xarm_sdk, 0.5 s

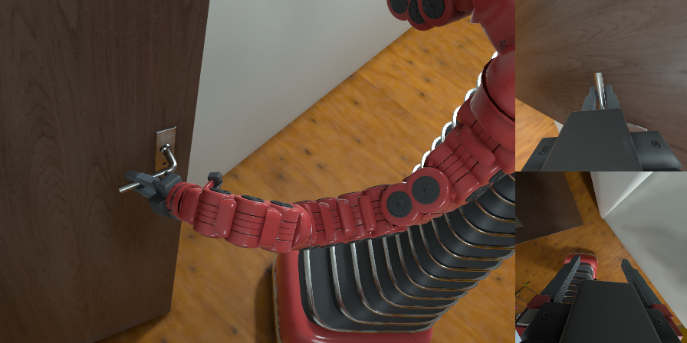R 645 -231 1061, 0 0 -100, 0 -100 0, 80. L 734 129 1001, 63 -57 -52, 36 -38 85, 17. Camera 685 772 2009, -16 -55 -82, -99 4 17
right.set_servo_cartesian([645.1, -230.6, 1061.0, -179.9, 0.1, 0.0])
right.set_gripper_position(850)
left.set_servo_cartesian([734.4, 129.3, 1000.9, 121.6, -1.9, 46.5])
left.set_gripper_position(179)

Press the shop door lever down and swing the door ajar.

right.set_servo_cartesian([645.0, -230.4, 1061.1, -180.0, 0.0, 0.0])
left.set_servo_cartesian([723.9, 167.1, 1014.5, 117.4, -12.4, 43.2])
left.set_gripper_position(1)
